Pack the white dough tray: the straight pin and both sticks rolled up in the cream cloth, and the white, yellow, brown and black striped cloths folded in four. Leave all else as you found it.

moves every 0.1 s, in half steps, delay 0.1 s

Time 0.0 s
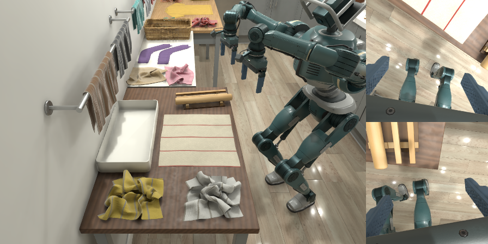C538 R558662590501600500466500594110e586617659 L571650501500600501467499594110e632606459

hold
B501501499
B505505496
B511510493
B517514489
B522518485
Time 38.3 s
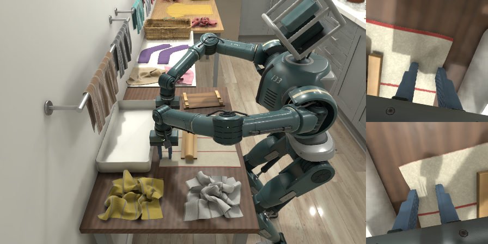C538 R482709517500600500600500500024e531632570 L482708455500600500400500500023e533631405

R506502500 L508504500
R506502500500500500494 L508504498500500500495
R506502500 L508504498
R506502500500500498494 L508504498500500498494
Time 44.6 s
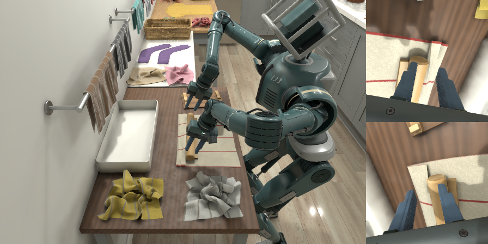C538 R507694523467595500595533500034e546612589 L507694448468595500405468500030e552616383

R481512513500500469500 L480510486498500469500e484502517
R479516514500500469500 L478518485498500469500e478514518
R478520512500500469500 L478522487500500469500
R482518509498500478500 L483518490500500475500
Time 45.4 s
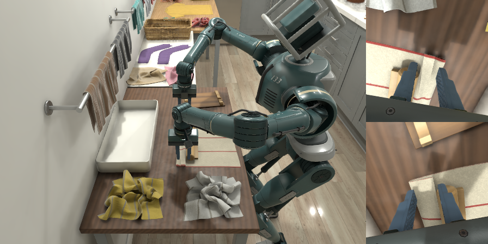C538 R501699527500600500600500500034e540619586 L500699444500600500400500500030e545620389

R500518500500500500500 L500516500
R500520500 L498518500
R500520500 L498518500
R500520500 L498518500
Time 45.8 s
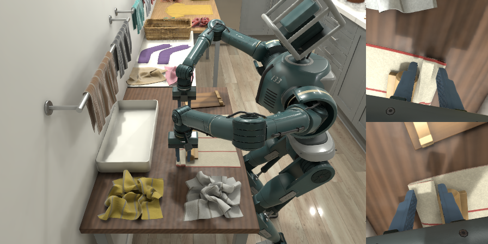C538 R501703527500600500600500500034e540621586 L500703444500600500400500500030e544622389

R500520500 L500518500
R500516500 L500514498
R500510500 L500508498
hold
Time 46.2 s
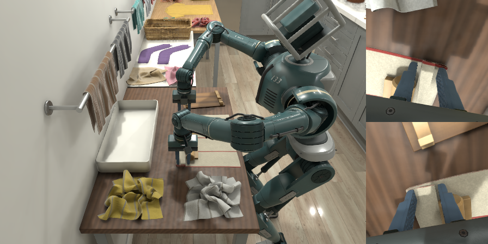C538 R501707527500600500600500500034e539623585 L500706444500600500400500500030e544623389

L500502500
hold
hold
R502500500500500500496 L502500500500500500496
R502502500500500500492 L502502501500500500493
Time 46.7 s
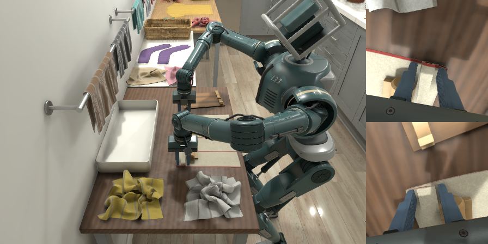C538 R501707527500600500600500500034e539623585 L500706444500600500400500500030e544623389

R504500501 L502500501
R504500501500500500495 L504500501500500500497
R504500501 L504500499
R504500499500500500496 L504500499500500500496
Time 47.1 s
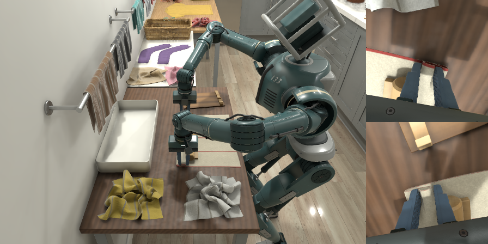C538 R501707527500600500600500500021e539623586 L501706444500600500400500500020e544623389

R504500499
R504500499500500500496 L502500500500500500497
R504500501 L502500500
R504500501500500500494 L504500501500500500493
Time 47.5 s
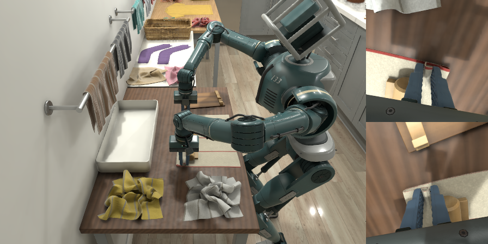C538 R502707527500600500600500500013e539623586 L501706444500600500400500500013e544623389

R506500500500500500494 L506500500500500500493
R508500500500500500495 L508500500
hold
R502500500
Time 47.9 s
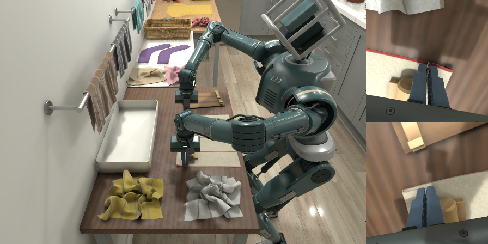C538 R504707527500600500600500500002e540623586 L503706444500600500400500500004e545623388

hold
hold
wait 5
R496492501501500504500 L498492500499500504500
R494482500500500508500 L496482501500500508500
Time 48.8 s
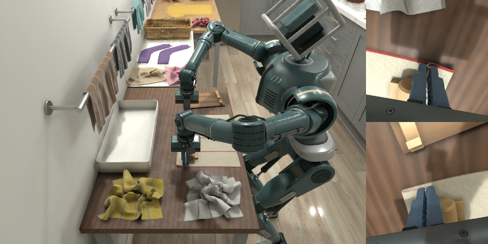C538 R504707527500600500600500500002e540622586 L503706444500600500400500500004e545623388

R492470500500500515500e512474505 L494472500500500515500
R490462501499500519500 L494468500501500518500
R494462500500500523500 L498468500501500520500e519474487
R500468498500500525500 L500470502500500525500
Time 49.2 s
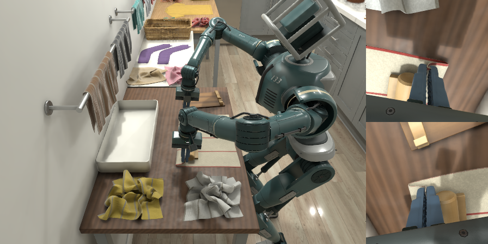C538 R502701527488599500599512500002e543617588 L501700444488599500401488500004e548619386

R508472498500500525500 L506474500499500527500
R515478500501500527500 L515480500500500525500
R520484499501500527500 L519486501500500525500
R525488500501500527500 L521490501500500525500e519508479
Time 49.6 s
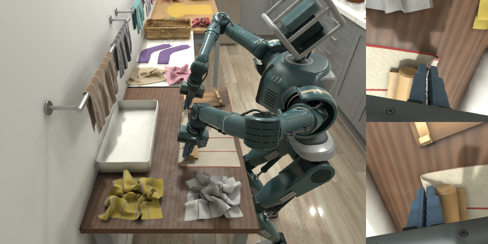C538 R504695527469595500595531500002e547612591 L504695444470595500405470500004e553616382

R523496500500500525500 L521496501501500527500e516522475
R525502500500500525500 L521502501501500527500e513524478
R525508500500500525500e497516505 L521508501500500525500
R523514500501500527500e489534507 L522512498498500525500
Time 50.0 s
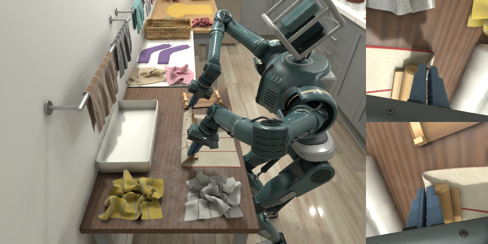C538 R509695527452588500588548500002e548613593 L508695445452588500412452500004e556620377

R518518499501500527500e484540502 L519514501499500527500e497536486
R515522500501500527500e480536493 L516516500501500527500e499550486
R510526499501500527500 L512518499500500525500e496546491
R508528498500500525500 L508516500500502525500e494538500
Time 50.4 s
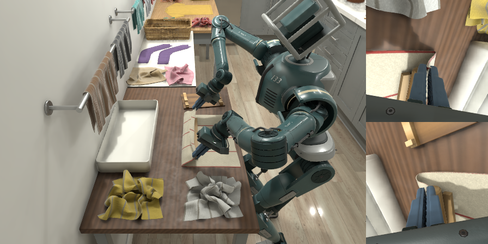C538 R513699527436577500577564500002e544621592 L512698444436577500423436500004e555628375

R504524499501500518500 L504514501501502518495
R502516500499500513500 L502510500501500512500
R500508500500500506500 L500504500500500506500
hold
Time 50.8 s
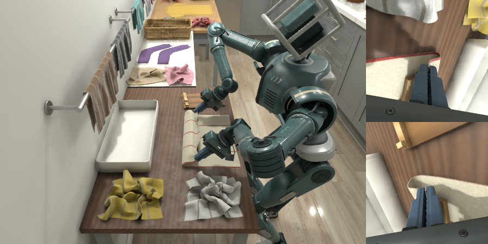C538 R514703526427568500568573500002e541627590 L513701445427569500431427500002e554633375

L500500500
hold
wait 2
L500502500
R500502500 L500504500
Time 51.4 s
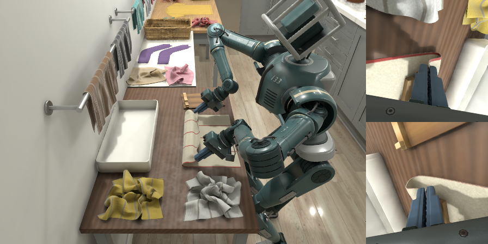C538 R514703527427568500568573500002e541627590 L513701445427569500431427500002e554633375

R500502500500500498500 L502508500500500498500
L502510500e500514500
L502508501e502518493
R500502500500500498518 L500504500500500500518e504516493
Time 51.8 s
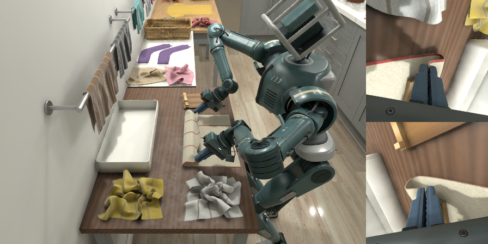C538 R514704527428569500569572500002e541627590 L513702445428569500431428501002e554635375

Le503512497
hold
L500500500
hold
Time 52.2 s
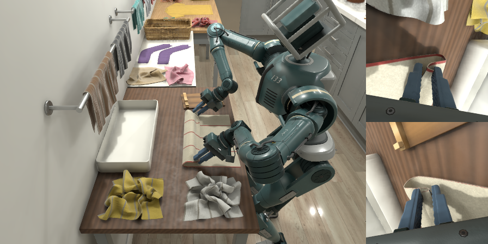C538 R514704527428570500570572500020e541627590 L513703445428569500431428501020e555636375

hold
L502500500501500498500
R506498500500500494500 L508498500500500494500
R515496500501500487503 L514496499499500488503
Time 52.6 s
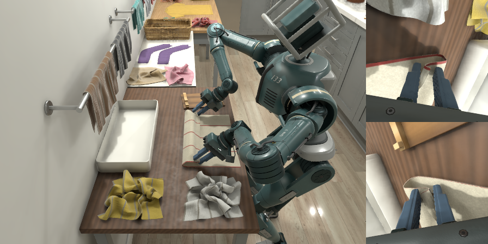C538 R514704527429570500570571500020e541626590 L514703444429570500430429500020e555636374

R521494501501500481500 L520494499499500482500
R525494502500500477500 L524494498500500477500
R523494500499500482500 L522494498501500479500
R516496500499500488500 L516496500500498485500
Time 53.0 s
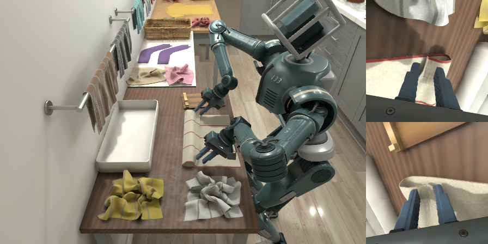C538 R519703527439579500579561500023e544622593 L518701444439579500421439500023e557632373

R508498500500500492500
L502500500500500498500
R498500500500500500500
hold
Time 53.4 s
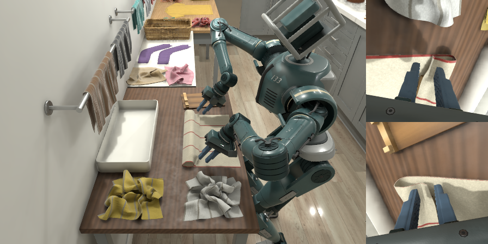C538 R520702527443582500582557500023e544621593 L520701444443582500418443500023e557632373

hold
R500498500 L500498500
R500490500e500486498 L500490500e499484502
R500474500e500470498 L500474500e499468502
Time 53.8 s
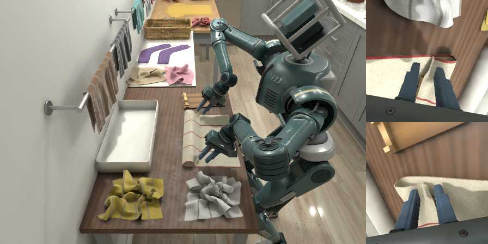C538 R520702527443582500582557500023e544620593 L520701444443582500418443500023e557631373

R500458500e500456500 L498458500e500456500
R502450500e502452501 L500450500e502452500
R500450500e502452501 L500450500e502454500
R500456500e500456500 L500456500e500458500
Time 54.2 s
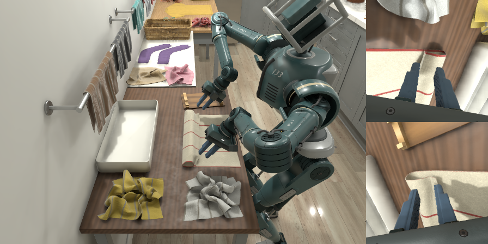C538 R520693527443582500582557500023e545610593 L520691444443582500418443500023e558621373

R500468500e495464497 L500468500e496464501
hold
hold
hold
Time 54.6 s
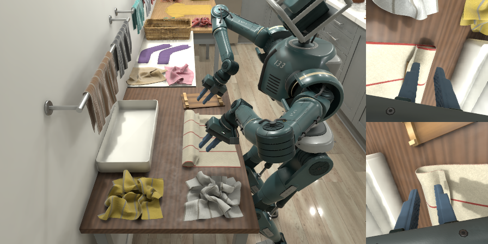C538 R520687527443582500582557500023e544606593 L520686444443582500418443500023e557616373

hold
hold
hold
R513506493500500494500 L512508505500500492500
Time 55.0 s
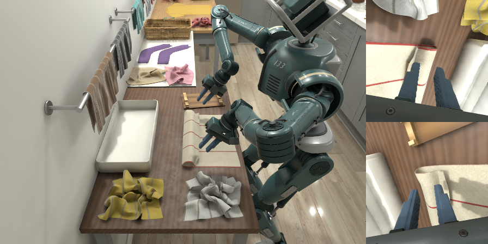C538 R520687527443582500582557500023e544606593 L520686444443582500418443500023e557616373

R528514487500500485500 L528516512500500485500
R543524481500500477500 L544526518500500477500
R554528478499500471500 L555532521499500471500
R560532477498500469500 L561536522500500469500e475504523
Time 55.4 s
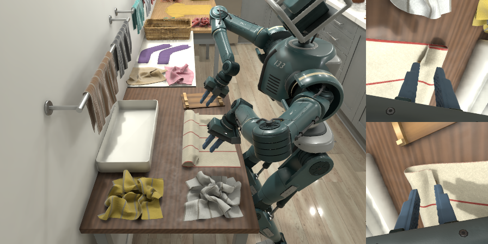C538 R527691524453588500588547500023e541607589 L527690447454589500411454500023e553617376

R562532476498498468500e483510475 L565536519500500469500e477504522
R563532478500498469500e481512474 L566534518500500469500
R565532479500500469500e481520474 L569534520500500469500
R567534481498500469500e483526475 L568534518501500471500
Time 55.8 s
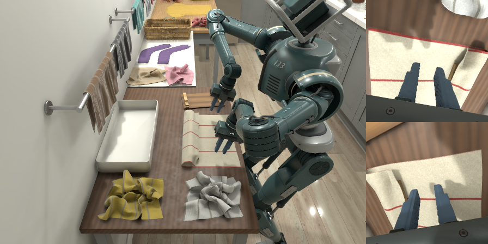C538 R540698519474597500597526501023e537611584 L541698451475597500403475500023e548619381

R564534482499500471500 L566532516499500473500
R550526487500500477500 L553526513500500477500
R533518492500500485500 L533516508500500485500
R517512496 L517512504500500492500
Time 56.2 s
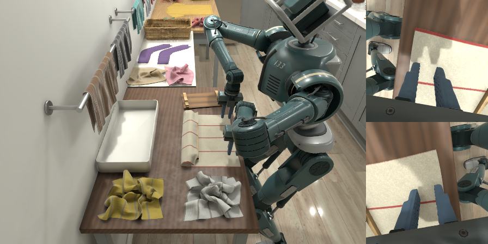C538 R553704516493600500600507500023e534616580 L553704454493600500400493500023e545623385

R506510499500500498500 L506510500
R500510500 L500510500
R500512500 L500512500
R502514500 L502514500
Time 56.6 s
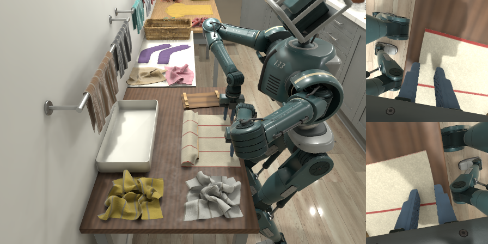C538 R554706516494600500600506500023e534618579 L554706454495600500400495500023e544625385

R502514500 L500514500
R500510500 L500510500
R500506502 L500506500
L500506500
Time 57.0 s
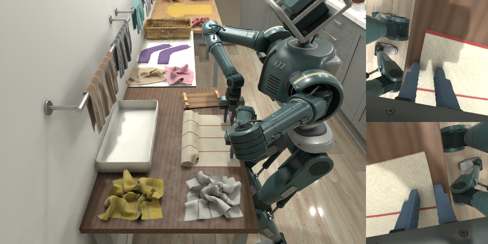C538 R554709516494600500600506500023e534620579 L555708454495600500400495500023e544626385

R500502500
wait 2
R498502500500500500497 L498504500500500500497
R496502501500500500493 L498502500500500500493
R494500500 L494502500
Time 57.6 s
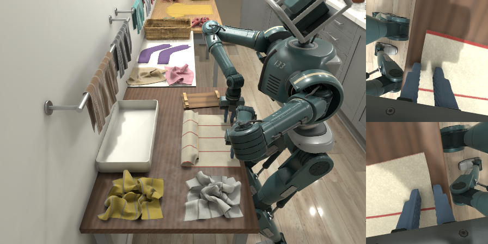C538 R554709516495600500600505500017e534620579 L555708455495600500400495500016e544627385

R492500500500500500496 L494502500500500502497
R494500500 L494502500
R496500501500500500494 L496502499500500500493
R494500500500500500494 L492502500500500500493
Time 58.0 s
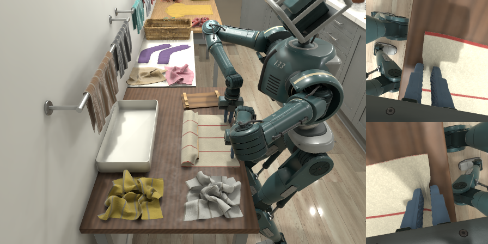C538 R553709516495600500600505500004e534619579 L554708454495600500400495500004e544626385

R492500500500500500495 L490500501
L492500500500498500495
hold
L498500500500500500500
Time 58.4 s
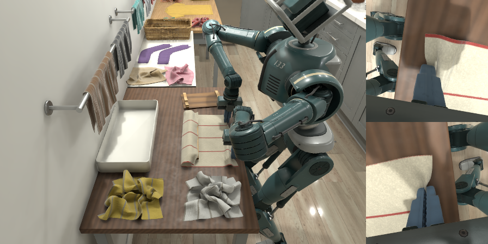C538 R552709516495600500600505500002e534619580 L552708455495600500400495500000e544626385

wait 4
L500496500500500500510
L500490500500500498521
L498486499499500496500
L492484500500500494518
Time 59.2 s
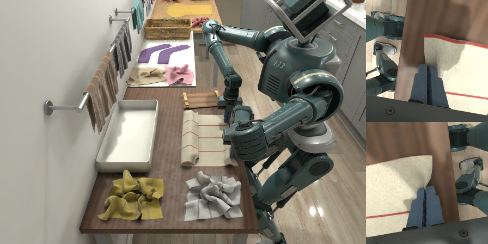C538 R552709516495600500600505500002e534619580 L552707455496600500400496500012e545625385

L485490500500500494500
L482498501501500496500e500490502
L485510500
L494516500
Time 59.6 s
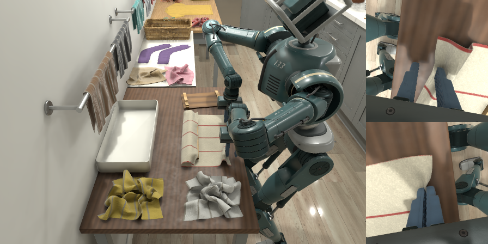C538 R552709516495600500600505500002e534619580 L549706455499600500400499500025e545623384

L500516500
L500512500
R498502500 L500508500500500498500
hold
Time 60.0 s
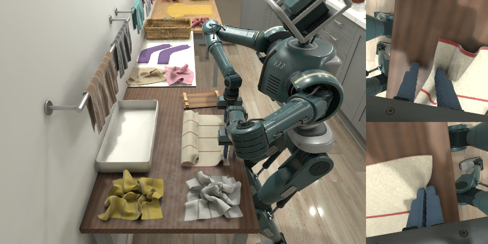C538 R552709516495600500600505500002e534619580 L549708455500600500400500500025e545625385

hold
L500502500500500500495
L504500499
L510500499500500500490
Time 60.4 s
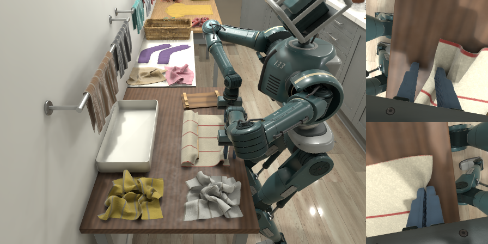C538 R552709516495600500600505500002e534619580 L549708455500600500400500500020e545625385

L512502499
L513502501500500500487
L515500500
L516500500
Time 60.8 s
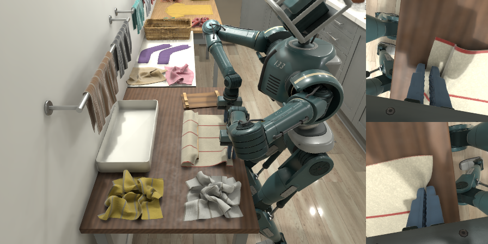C538 R552709516495600500600505500002e534619580 L551708455500600500400500500000e545625385

L515502500
L513502501
L512502499
L510502499
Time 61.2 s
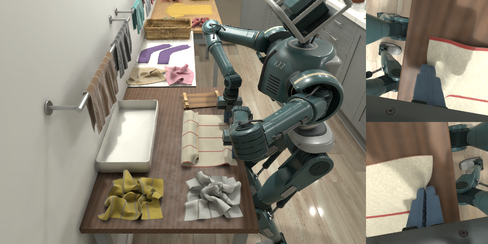C538 R552709516495600500600505500002e534619580 L554708455500600500400500500000e545626385

hold
L502500500
L502496500
L500490500
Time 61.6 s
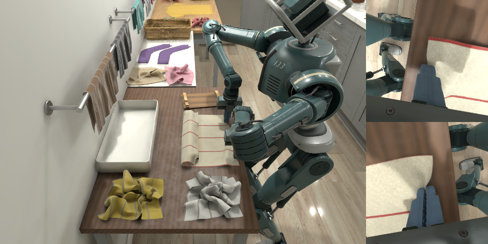C538 R552709516495600500600505500002e534619580 L555708454500600500400500500000e545626385

L498486500
L498486500500500500513
L494490500
L488494501500500500526
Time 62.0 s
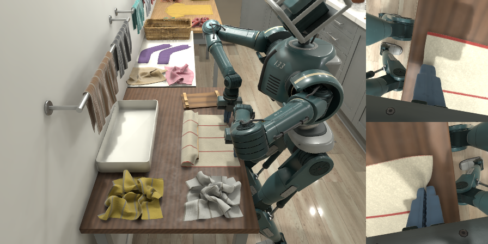C538 R552709516495600500600505500002e534619580 L555705454500600500400500500009e545624384

L484498500
L485498500
L492498500
hold
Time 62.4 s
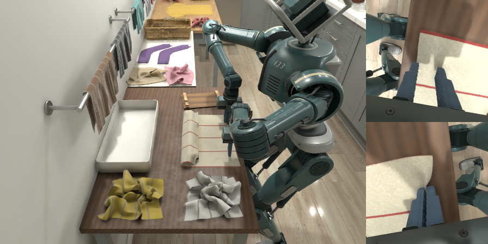C538 R552709516495600500600505500002e534619580 L552705454500600500400500500026e545624384

hold
hold
L500504500
L500506500e497498505
L500510500
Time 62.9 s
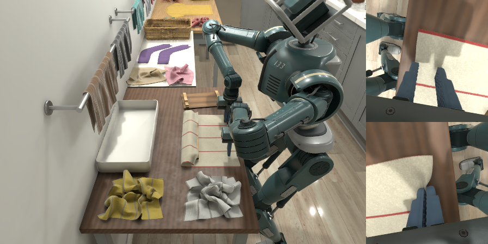C538 R552709516495600500600505500002e534619580 L552705454500600500400500500026e545624384

L500510500
L502512500
L502512500
L502510500
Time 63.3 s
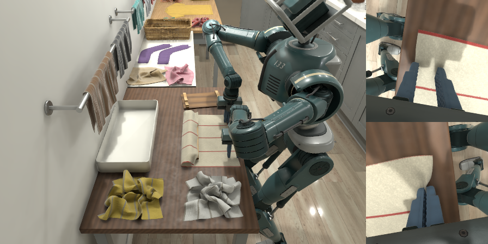C538 R552709516495600500600505500002e534619580 L552707454500600500400500500026e545625385

L500506500
hold
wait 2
L498502500500500500495
L496502501500500500490
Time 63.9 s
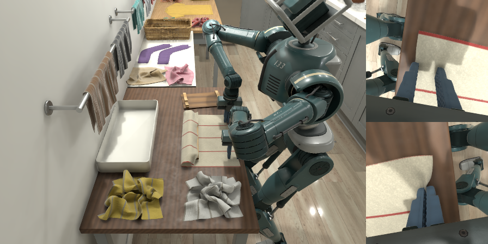C538 R552709516495600500600505500002e534619580 L552708454500600500400500500026e545625385

L494502500
L492502500500500500496
L492502500
L492502500500500500494
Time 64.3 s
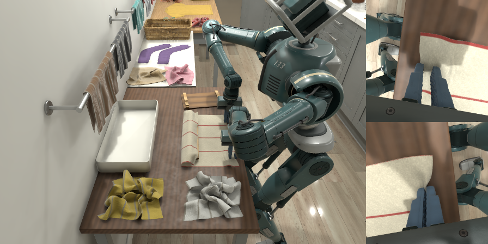C538 R552709516495600500600505500002e534619580 L551708455500600500400500500012e545625385

L490502501500500500494
L489502499500500502495
hold
hold
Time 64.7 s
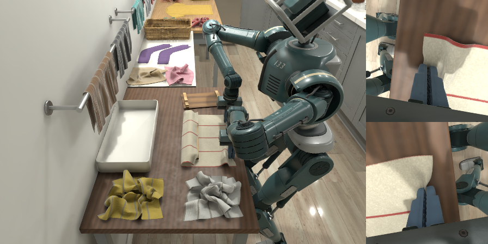C538 R552709516495600500600505500002e534619580 L550708454500600501400500500000e545625385

L498502500
hold
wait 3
L498492500
L500480500499500502500
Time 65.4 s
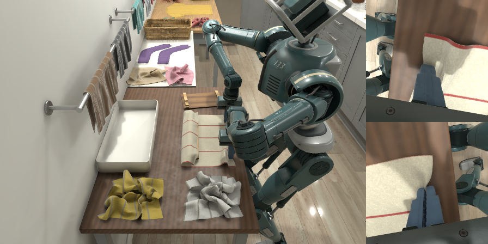C538 R552709516495600500600505500002e534619580 L549708455500600500400500500000e545625385

L500474500
L500474500500500502516
L494482500
L490492501500500500529
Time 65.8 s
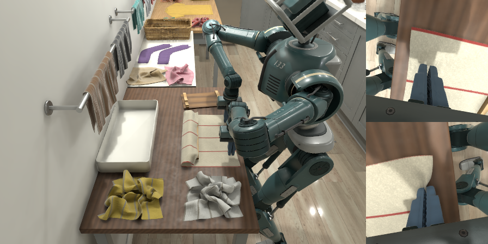C538 R552709516495600500600505500002e534619580 L549703454498600500400498500012e546622384

L485498500
L484498500500500500527
L484496500
L486496501
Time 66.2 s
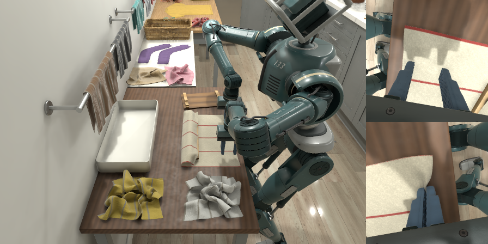C538 R552709516495600500600505500002e534619580 L546702454498600500400498500048e546621384

L492498500
hold
hold
hold
L504502501
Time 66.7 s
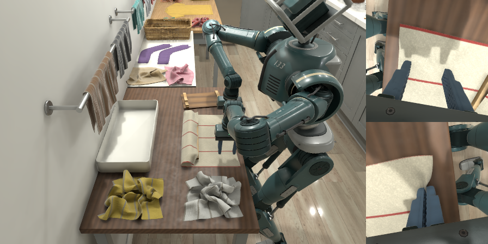C538 R552709516495600500600505500002e534619580 L545702454498600500400498500048e546621384

L508504500e497494505
L515508500e496498507
L516510500e497504505
L516514500e497512505
